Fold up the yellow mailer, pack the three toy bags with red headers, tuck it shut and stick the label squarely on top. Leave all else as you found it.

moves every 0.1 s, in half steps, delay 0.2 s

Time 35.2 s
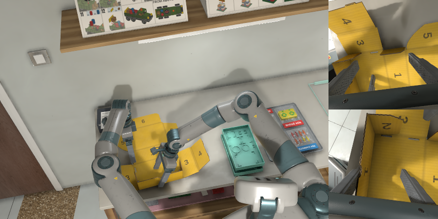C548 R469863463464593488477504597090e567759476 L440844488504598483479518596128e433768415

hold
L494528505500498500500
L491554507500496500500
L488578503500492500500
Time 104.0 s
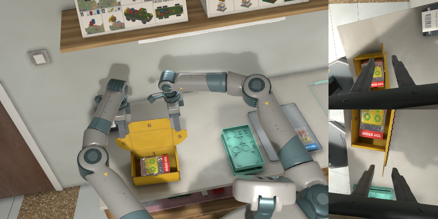C548 R496808496509600497490504599044e572735474 L434809490492600495489504599044e427745408

hold
R502500500
R500500500 L502498500
R500502500 Le509500505
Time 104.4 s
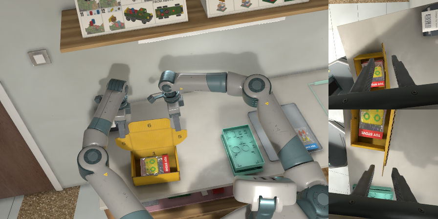C548 R496808496509600497490504599044e572735474 L434809490492600496489504599044e427745408

hold
hold
hold
R502518500 L504518500
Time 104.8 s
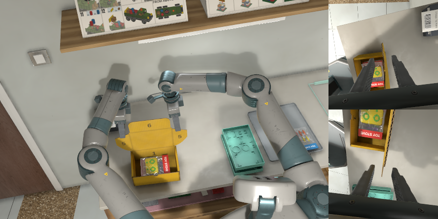C548 R496809496509600497490504599044e572736474 L434809490492600496489504599044e427745408

R500540502 L504540502
R500558500 L504560502
R500562498 L502562500
R502544498 L502544498500502500500
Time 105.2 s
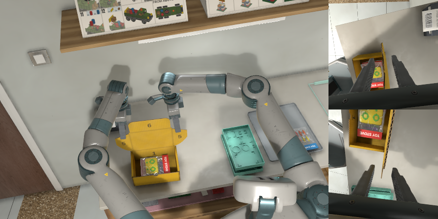C548 R496812497509600497490504599044e572737474 L434812490492600496489504599044e427746409

R504524496500500500460 L502524496500502500460
R504504498500500500460 L504506496500502500460
R502498498500500500473 L504498498500500500461
R502498498 L502498498
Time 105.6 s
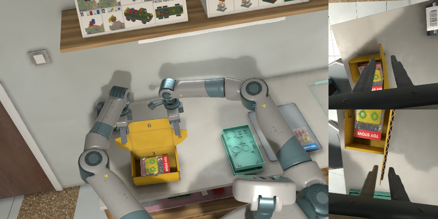C548 R495819497509600497490504599012e571742475 L434820491492600495490504599023e426751409

hold
hold
R502498496500504500500 L502498496500496500500e509498507
R501498492500528500500 L503498492500472500500e509496507
R501498486500556498500 L505496485500444502500
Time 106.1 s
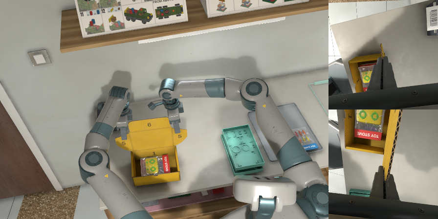C548 R495819497509600497490504599002e571742475 L434820490492600495490504599002e427751409

R498498478500588498500e489490495 L510496479500412504500
R495498474500610496500 L513496474498390504500
R489498471500624496500 L519496474498376504500
R485498471500630496500 L524496477498370504500e509502507
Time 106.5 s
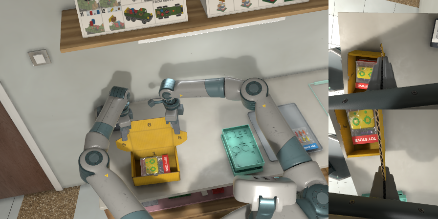C548 R495819495509599494521504598002e571741475 L435820488492599493460504591002e426750409

R479498476500632496500 L528498481498368504500e509498505
R476498480500630496500 L531498485498370504500e509498505
R476498484500620496500 L529498489498380504500e509500507
R478498486504604496500 L527498493502396504500e502500504
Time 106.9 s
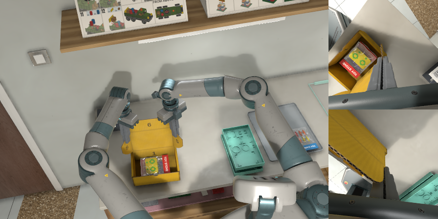C548 R493819491506599489580502560002e570738474 L438819485497599488410502543002e426749408

R486502479514572501500 L520502484514428503500e467496469
R493506471528540503500 L513506472528460501500e433492435
R500512458543516506500 L508512459542484502500
R503518451553504507500 L507518451553496503500
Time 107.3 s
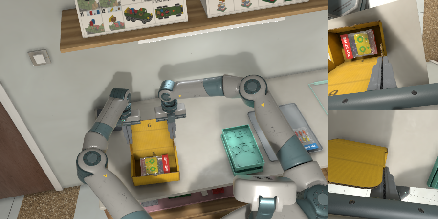C548 R490819489501600491599500510002e569735472 L442820484500600491400500490002e425748407

R505524449557500506500 L507524449557500504500
R505528451559498506500 L507528451557500506500
R507532453559500504500 L507532453557500506500
R507536455557500504500e420470446 L507536455557500504500
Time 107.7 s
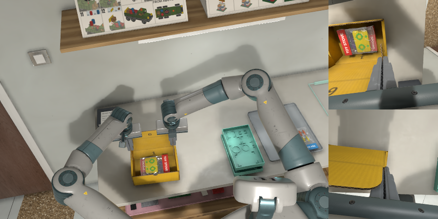C548 R490822481498598520600501506002e570723468 L442823477498598520401501486002e409747389

R508540459557500504500e413502457 L508538457557500504500
R508542463557500506500e411542473 L508542461557500504500
R507546469559502506500e410576487 L509544467557500506500
R507548471559502506500e409608493 L507548471557500506500
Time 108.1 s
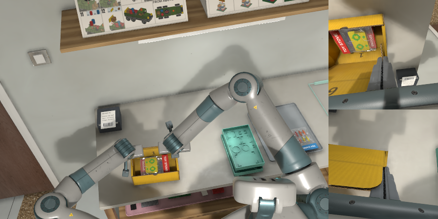C548 R490828475495586551600501508002e559715459 L443828470495586551401502487002e397754370

R505550475559502506500e411634497 L505548475557500506500
R504550479557502506500e417650495 L506550479555500504500
R502542484549500507500e433638493 L504542483547500503500
R503528490533500505500e459596496 L505526489530502503500
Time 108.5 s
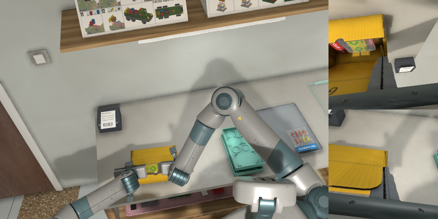C548 R491836470492565576600502508002e544728457 L444836465492564576401503488002e392770356

hold
hold
hold
hold
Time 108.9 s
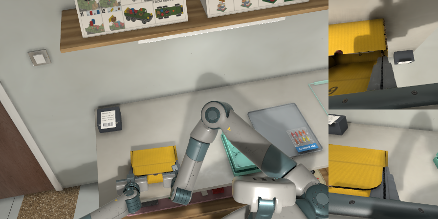C548 R491841468491550586600503509002e536745456 L444841464492550586401504488002e392783348

R500498500500502500522 L504496500498500500522
hold
hold
hold
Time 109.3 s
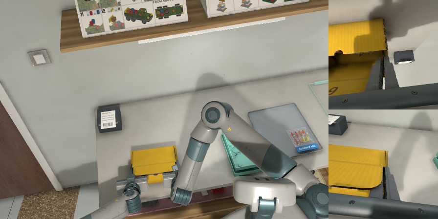C548 R491841468491550586600503509019e536746456 L444841463492550586401504488022e392784348

R504496496 L502496496
R506478465e505516508 L504478465
R517458430e498512500 L505458431500502502500
R557452426e511502509 L492448424504510504500
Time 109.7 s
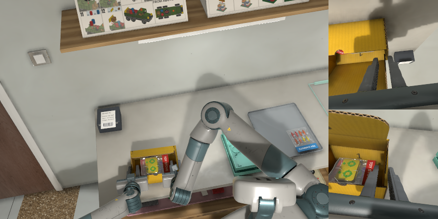C548 R491841468491550586600503508024e536746456 L444841463492550586401503488024e392783349

R603456451500500500500e533486523 L474450440511522507500
R632470492486500497500e589466559 L462456466519540510500
R637482526469500495500e641446584 L460458480526556515500
R608490555455500495500e680434590 L466458485530564517500
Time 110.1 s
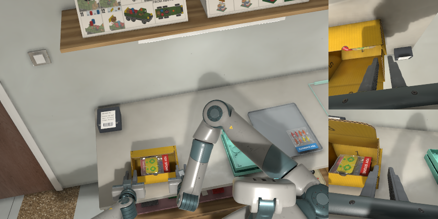C548 R500834458491551586600503509024e537746457 L442833453496547588400502495024e389779337

R566492575449500493500e693434578 L473458489530564517500
R528494590447500494500e687444561 L477458490528560517520
R503494604443498494500e678460546 L479456496526562517500
R496492615439498494500e662476533 L482452502528564519500
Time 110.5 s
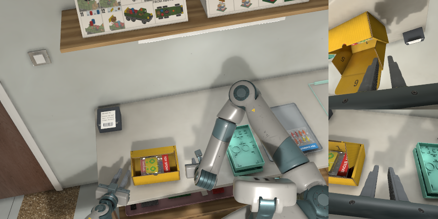C548 R516832467493569572600501508024e562737470 L436827451523534591404491527024e389775318

R491490624435498495540 L485444506530568519500
R485488626433498497540 L489440509532572519500
R466488616435496497540 L491434509534574519500
R427494586441496498526 L493434509536576520500e499524609
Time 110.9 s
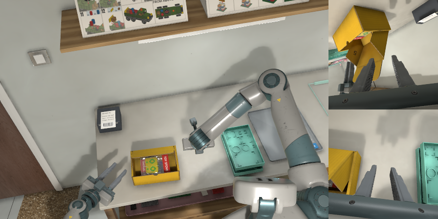C548 R516832483497587549600499508035e588732477 L433821452547526584418477553044e390780314

R387498552453496497500 L499432506536578520500
R355504517470498499500 L510432503536580520500
R341508497 L524434501534578521500
R338510485 L542438500532570519500
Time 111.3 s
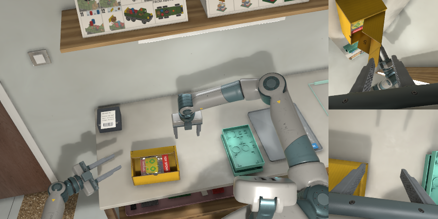C548 R503831500499599514600500510090e588739479 L431809454579518559454454576044e389784328

R357510483 L550450499524554516500
R404506486 L540468498515534510500
R453504489
hold
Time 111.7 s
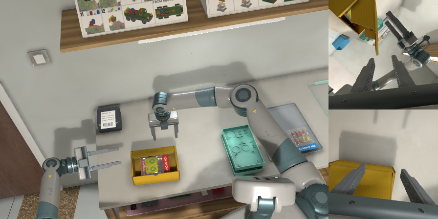C548 R478833498499600509600500510090e563747473 L436800454594519529488439578044e392784349

hold
R502498498
hold
hold
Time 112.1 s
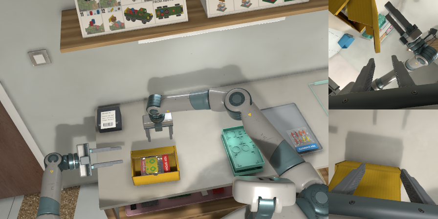C548 R474833498499599510600500510090e557749470 L438799454595520526493437577044e393783353

L504496498
R504496498 L506496499
hold
hold
hold
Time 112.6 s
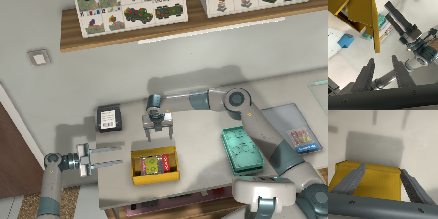C548 R474833497499599510600500510090e557749470 L438799454595520526493437577044e393783353

hold
R499504492504500500500 L537522490504500500500
R495510486506498501500 L573544484508500501500
R490516479510498501500 L608552493512500501500
R490518479510500501500 L624540511514498501500
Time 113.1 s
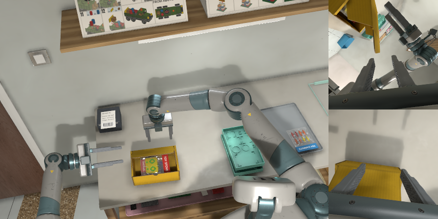C548 R474833497499599511600500510090e557749470 L439800454594520526492437577044e393784353

R492520477510500501500 L634530528514498501500
R498520480510500501500 L630524535514498503500
R500514484 L595516526e513520533
R503506490 L554506514506500501460e508508521
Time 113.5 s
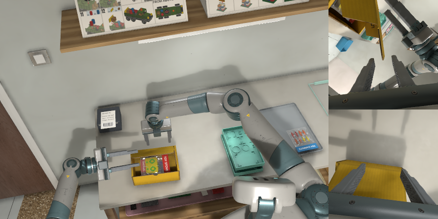C548 R472836494499599516599500510090e555749470 L457807455594518528492431572044e393790351

L519500504502500500460
L504498500502500500460
L502498498500500500489
R502498500502500502500 L504500498504500502500
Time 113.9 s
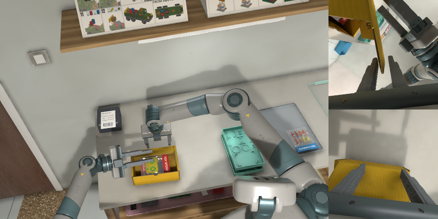C548 R472838492498598519599500510090e555748469 L468809459594518529493428569011e395792355

R502500498508500501500 L503506494526500503500
R504500496514500503500 L503514490553500505500
L503522488575500506500
R504498496508500501500 L503526490585500507500
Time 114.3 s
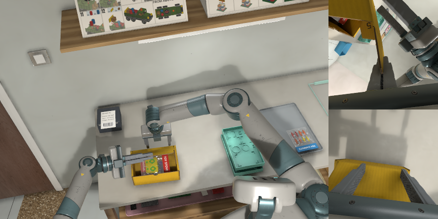C548 R472838492498598520599500510090e555748469 L468810459594518529493426567002e395792354

L504528498589498509500
R502498500 L502530504589498509500
L503532508589498509500
R502498500 L501532514589498509500
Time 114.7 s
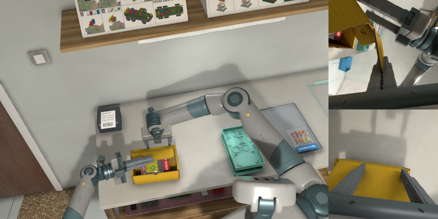C548 R472838492497597526599500510090e555746469 L469814457594508534497405531002e397803349

R502498500e496500496 L502532520589500509500
L501532526589500509500
R502498500 L501532532589500509500
L502530534579500508500
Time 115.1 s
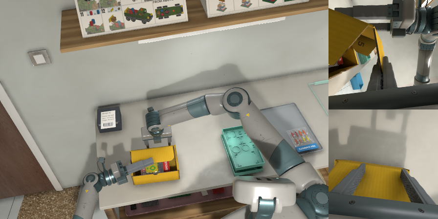C548 R472838493497596526599500510090e555746469 L468819459593496535502402482002e404816350

L503528530539498504500
L504526524490498499512
R503500494 L504528516445496494500
R503502492 L505532510419496490519e468464483
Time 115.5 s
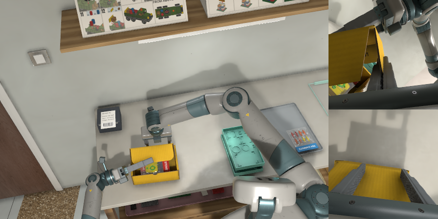C548 R472838493497596527599500510090e555745469 L467824463594485531506419442002e413827358

R503502494 L502524500406492490500
R503502492 L503520490400490488509
R503502492 L504518479396486491500
R503504492 L505518473395482493508
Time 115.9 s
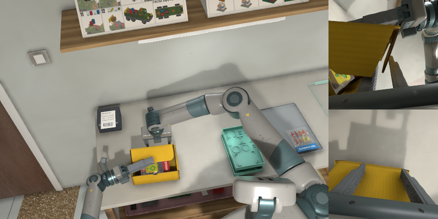C548 R472838493497596526599500510090e555745469 L468829465593492536503404473027e410823356

R503506490 L505520467399480495500
R503508490 L504524463405480498505
R503510488 L504532463426482500500
R505512487 L504538465444482504500
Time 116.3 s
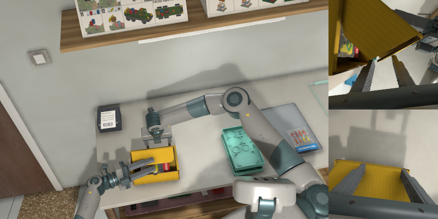C548 R472838492497596526599500510090e555745469 L468832462590510543497404528045e401811349

R505516485 L505548469467486508500
R505516485 L503554474483488508500
R503518488 L502558480493490509500
R503520490 L502556480497490508500
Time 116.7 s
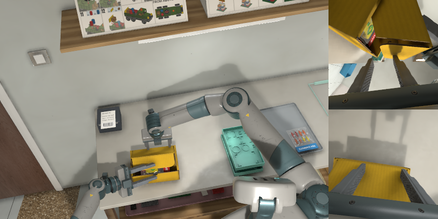C548 R472839491497596526599500510090e555746469 L469838456585526545493419559049e396801344

R503522492 L506532457
R503524494 L507508433
R503526494 L507494437
R504528496
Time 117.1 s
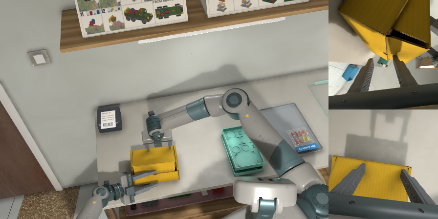C548 R472841490497596526599500510090e554747469 L469846452582531549493421561050e395802339

R502528498
R502524500
hold
hold
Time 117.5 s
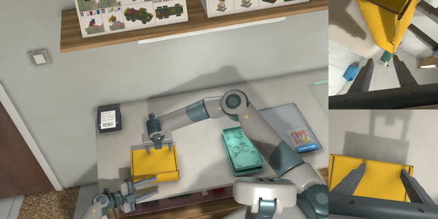C548 R472845489497597526599500510090e554749469 L470846444581532550493421561050e394800332

L502498500
hold
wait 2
R502488500 L475482491500500500480
R504460498498500500460 L450464481500498498500
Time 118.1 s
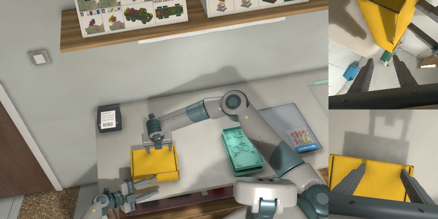C548 R472845489497597526599500510090e554749469 L470846444581532549494421561050e394800332

R510434477490500499460 L427446477494490485500
R515416452482500498460 L423436480490482467500
R523418431474498499460 L423432498484472447500
R523424429472500497460 L422430520481466432500
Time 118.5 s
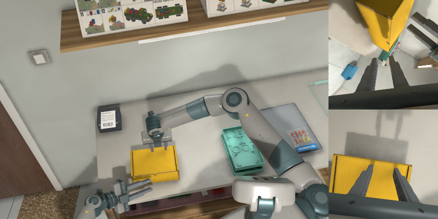C548 R472839488498597523599500510042e555746469 L462840442581529551489422562030e393797328

R517448450478500498487 L424432544478460422500
R509470473 L426436562475458416500e514538495
L429440574475456414500
L432444580475456414500
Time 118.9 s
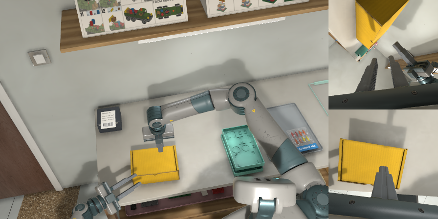C548 R475828478499599510599500511000e559741470 L450829445577506564451441564030e393798321

L432446582477456416500
L432448582477456416500
L432452582475456416500
L432454584475456414500
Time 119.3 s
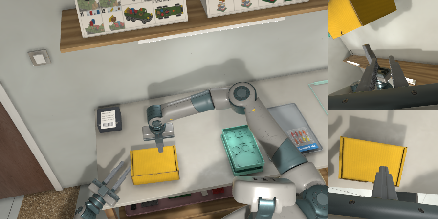C548 R476828477499600509599500510000e560740470 L438821458556484581418481554030e396805321

L432462584475456414500
L435470585475456416500
L446482578478460424500
L455492569479466432500
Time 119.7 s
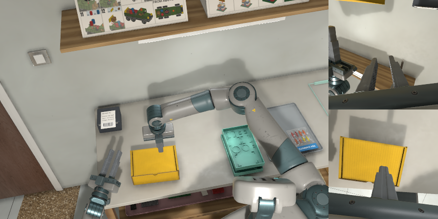C548 R476828477499600509599500510000e560740470 L427814471525476594409528532030e402818323

L461504564481468438500e673660598
L463514566481466436500e682632622
L465524570479464434500e680602642
L466534576476460428500e673568657
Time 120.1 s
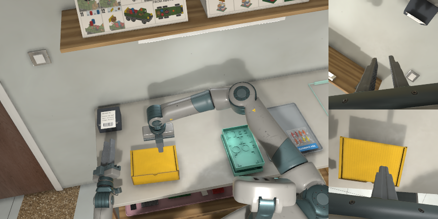C548 R476828477499600509599500510000e560740470 L419812483499483599424564511030e423844333

L468542582476456422500e673538673
L473548585475454418500
L477552585475454416500
L483554584476458422500
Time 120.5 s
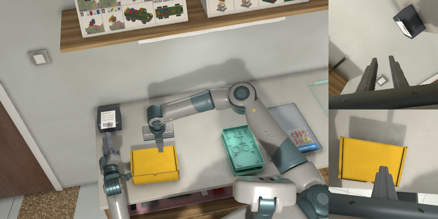C548 R476828477499600509599500510000e560740470 L413818496476500597455588488030e450857355

L487554586477464432500
L491550587483474454500
L491544587489484473500
L493532569
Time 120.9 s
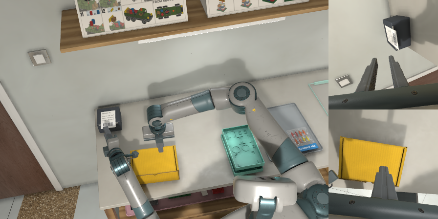C548 R476828477499600509599500510000e559740470 L409828510461526589499596472030e473853384

L496514541498496498500
hold
hold
L502496500
